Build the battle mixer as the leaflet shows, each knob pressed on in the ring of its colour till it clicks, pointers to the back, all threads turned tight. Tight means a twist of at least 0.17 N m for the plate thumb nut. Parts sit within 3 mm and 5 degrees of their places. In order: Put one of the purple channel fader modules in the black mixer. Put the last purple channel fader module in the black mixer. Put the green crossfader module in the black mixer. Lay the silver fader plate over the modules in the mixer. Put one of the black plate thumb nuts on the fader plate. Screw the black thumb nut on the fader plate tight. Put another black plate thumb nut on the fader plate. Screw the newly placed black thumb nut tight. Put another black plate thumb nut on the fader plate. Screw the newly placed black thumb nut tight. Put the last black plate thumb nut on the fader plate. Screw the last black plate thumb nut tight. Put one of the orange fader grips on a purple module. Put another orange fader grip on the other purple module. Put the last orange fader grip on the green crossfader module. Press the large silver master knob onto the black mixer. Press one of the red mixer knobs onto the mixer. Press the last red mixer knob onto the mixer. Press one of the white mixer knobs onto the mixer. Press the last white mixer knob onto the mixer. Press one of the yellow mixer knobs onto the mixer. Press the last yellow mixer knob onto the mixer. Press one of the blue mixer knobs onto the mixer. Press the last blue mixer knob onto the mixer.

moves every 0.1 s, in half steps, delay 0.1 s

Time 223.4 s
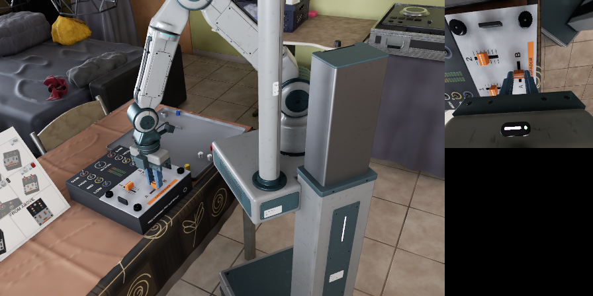C534 R437687482499600500584500445023e477552500

R500502500500500500515
hold
hold
hold
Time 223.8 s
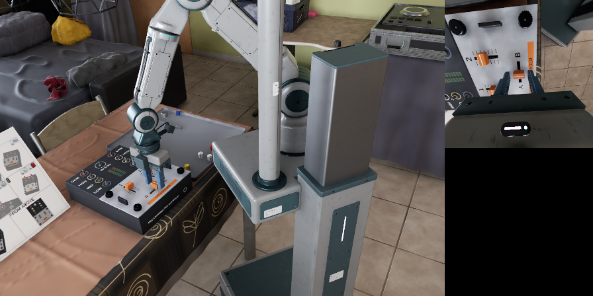C534 R437688482499600500584500445038e477552499

R502492499
R502480499
R501466506
R498454521500502500500
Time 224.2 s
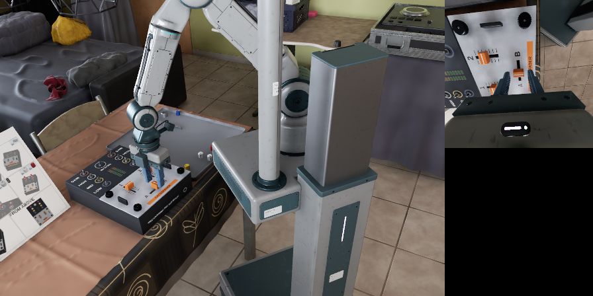C534 R437685482499600500584501445038e478551500

R496464544500508500500
R494488573500512500500
R492508598500516500500
R490516612500518500500
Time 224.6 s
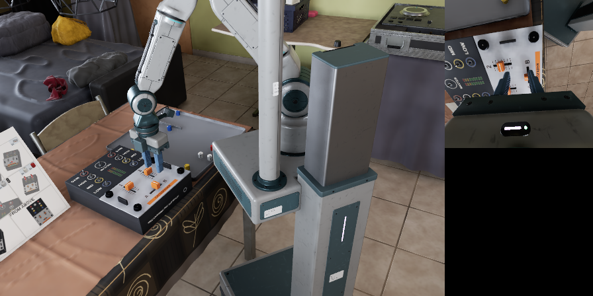C534 R436679494499600500580501440038e483547506

R489518617500520500500
R489518617500520500500
R489518617500520500500
R489518617500520500500
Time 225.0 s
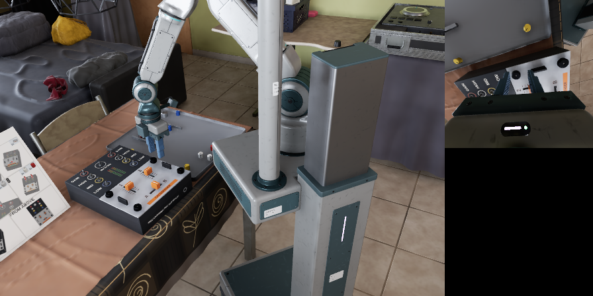C534 R433683520499600500570500428038e483550519

R489518617500520500500
R489518617500518500500
R489518617502518499500
R489518617502520499500
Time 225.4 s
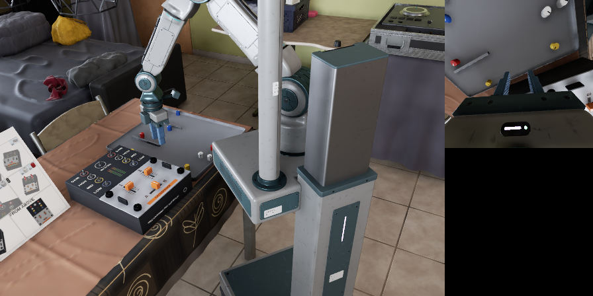C534 R431688549500600500557500418038e482558537

R489518617500520500500
R489518617501520502500
R489518617501520502500
R488518618500518500500
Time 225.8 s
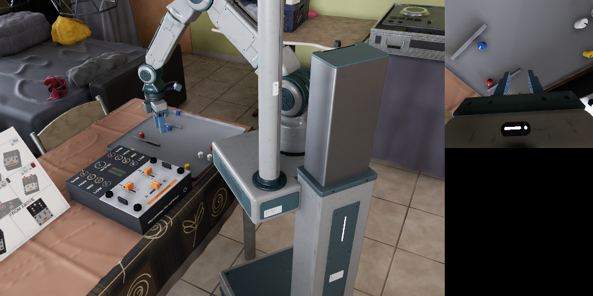C534 R429692571500600500545500411038e483565547

R488518618500518500500e493558547
R489518617503520501500e493560543
R488518613503520501500
R489518615500520500500
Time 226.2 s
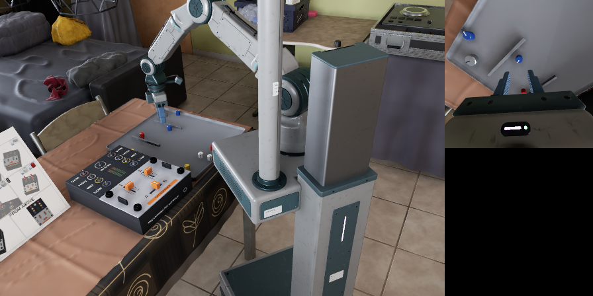C534 R426696597500600500532500405038e482578558

R489518611500518500500
R489516597501516502500
R492510574501512502500
R495506551503508501500
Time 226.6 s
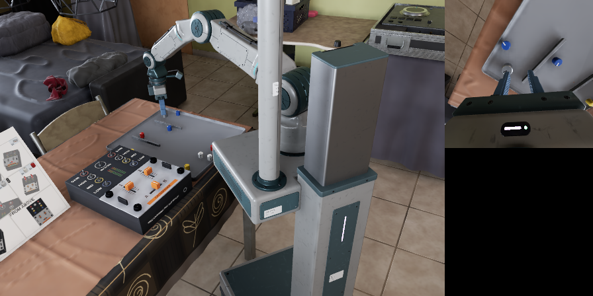C534 R424699620500600499519499402038e482596567

R497504528
R498502510
R499500503500500500500
hold
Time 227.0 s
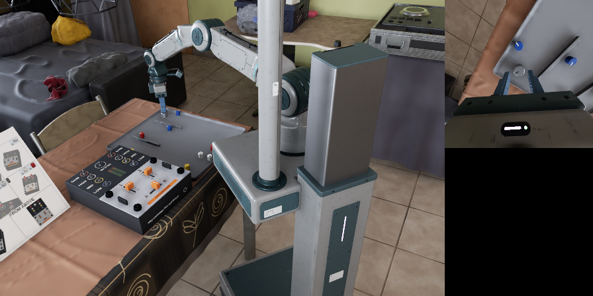C534 R424700625500600500517500401038e481604570

hold
hold
R502512499
R502528499500502500500
R502534499
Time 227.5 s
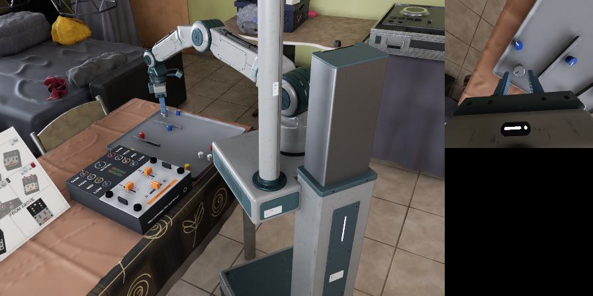C534 R424701625500600500517500401038e481605570

R500530500
R500518500
R500506500
hold
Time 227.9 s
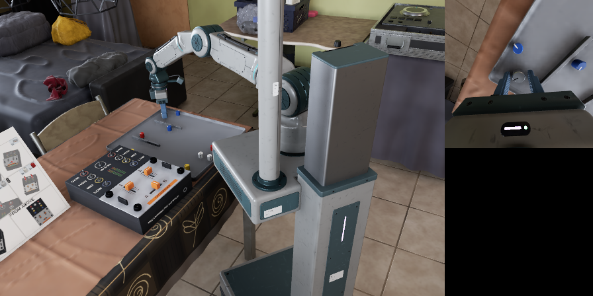C534 R424707625500600500516500401038e480609570

hold
R500500500500500500462
hold
hold
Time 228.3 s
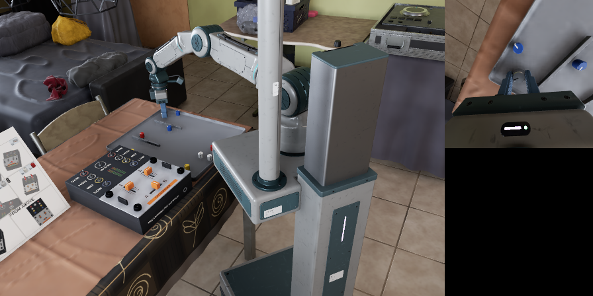C534 R424707625500600500516500401025e480609570

hold
R500496500
R499486498
R498474490500498500500
R487468462500496500500
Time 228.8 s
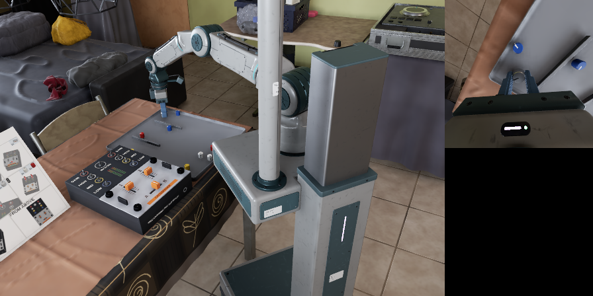C534 R424706625500600500516500401025e481608570

R478466431500492500500
R469468407500490500500
R464472396500488500500
R461476390498486501500
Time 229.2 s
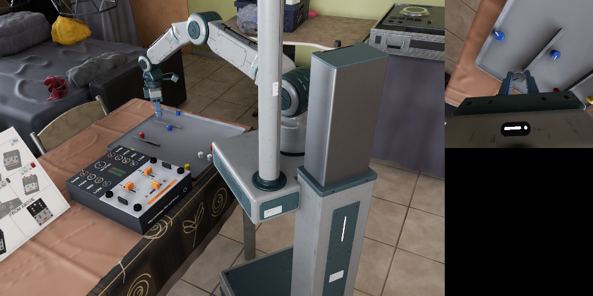C534 R419699612500600500521500402025e478595564

R461476386498488501500
R461474386499488498500
R460474388499486498500
R460476388500486500500
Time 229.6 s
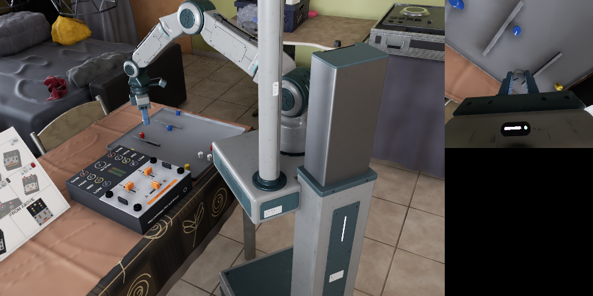C534 R410694587500600500531500405025e474583553

R463474389500488500500
R462474388500488500500
R460476388500488500500
R459478387500488500500
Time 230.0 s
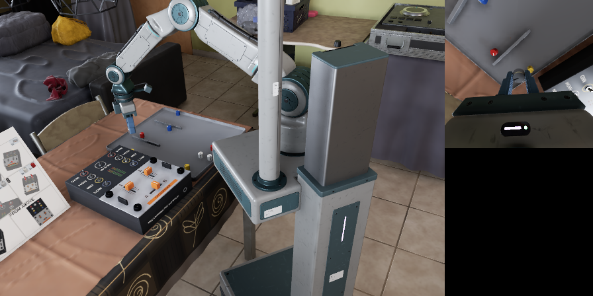C534 R402688562500600500540500408025e469577540

R459478387498486501500
R459484387500486500500
R461490390500488500500
R464496398500488500500
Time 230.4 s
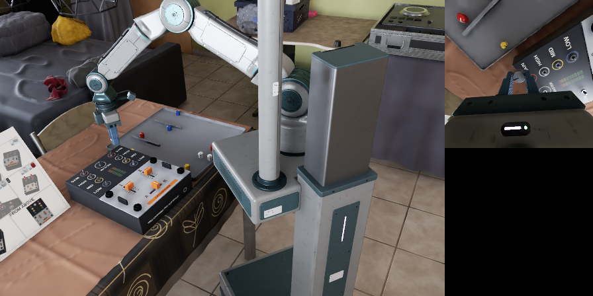C534 R393684538500600500549500413025e464574528

R470498410500490500500
R480500437500494500500
R487502462498496501500
R493500484
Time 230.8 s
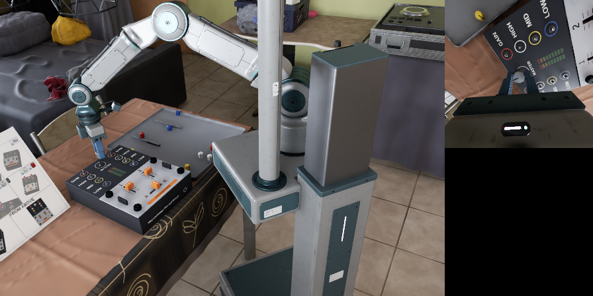C534 R386684518500600501555500416025e460576518

R498498496
hold
hold
hold
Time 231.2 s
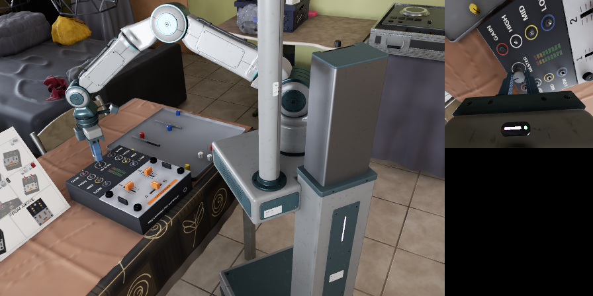C534 R385684516500600500556500417025e460577517

hold
R500500500
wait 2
R500508500
R502516499
R502520499
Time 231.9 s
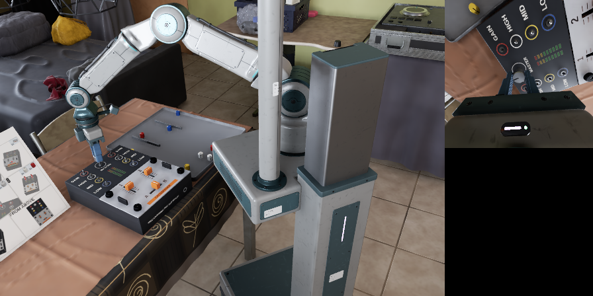C534 R385685516500600500556500417025e459577517

R500518500
R500516500
R500514500
hold
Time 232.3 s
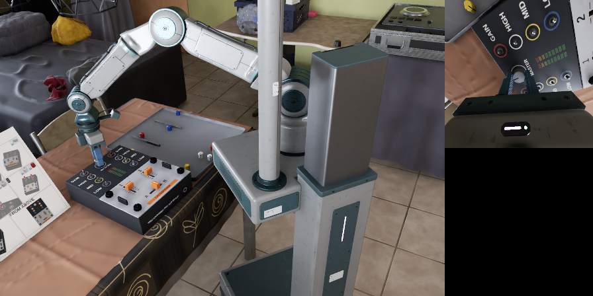C534 R385689516500600500556500417025e458579518

hold
R500510500
R500514500
R500520500
R500526500
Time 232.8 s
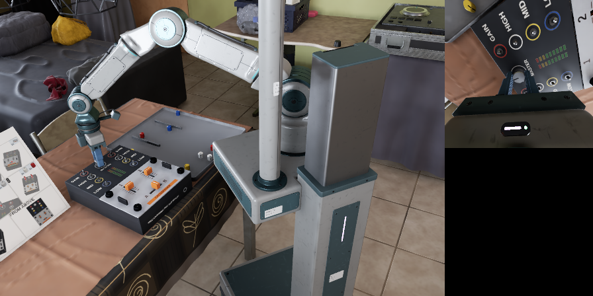C534 R385689516499600500556500417025e458580518

hold
hold
R500516500
R500506500
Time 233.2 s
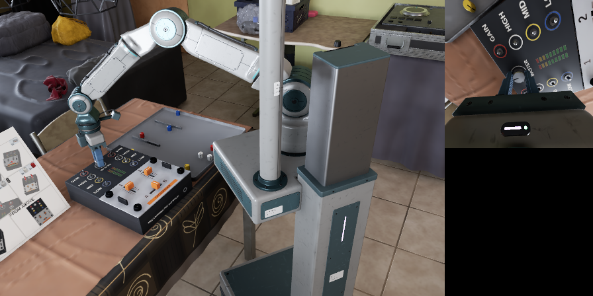C534 R385689516499600500556500417025e458580518

R500500500
R500496500
R500494500
hold
